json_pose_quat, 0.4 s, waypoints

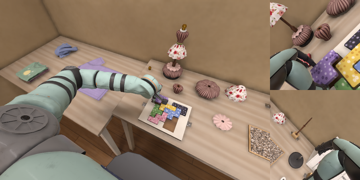R 399 -526 306, 0 0 -100, 100 0 0, 81, tips 13 -10 103, 18 89 104, 3 89 105. L 468 134 38, 0 -2 -100, -100 -1 0, 31, tips 13 -9 105, 13 -68 106, 5 -38 52. Base. Head 29 48. Camera 99 37 567, 53 33 -78, 48 -87 -4
{"right": {"position": [0.399, -0.526, 0.306], "rotation": [0.001, -0.707, -0.708, -0.001], "gripper": 0.081, "thumb": [0.013, -0.010, 0.103], "index": [0.018, 0.089, 0.104], "middle": [0.003, 0.089, 0.105]}, "left": {"position": [0.468, 0.134, 0.038], "rotation": [0.009, 0.709, -0.705, 0.006], "gripper": 0.031, "thumb": [0.013, -0.009, 0.105], "index": [0.013, -0.068, 0.106], "middle": [0.005, -0.038, 0.052]}, "base": [0.000, 0.000, 0.000], "head": [0.506, 0.838]}

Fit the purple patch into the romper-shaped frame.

{"left": {"position": [0.470, 0.133, 0.032], "rotation": [0.010, 0.709, -0.705, 0.009], "gripper": 0.016, "thumb": [0.015, -0.021, 0.104], "index": [0.014, -0.057, 0.105]}}
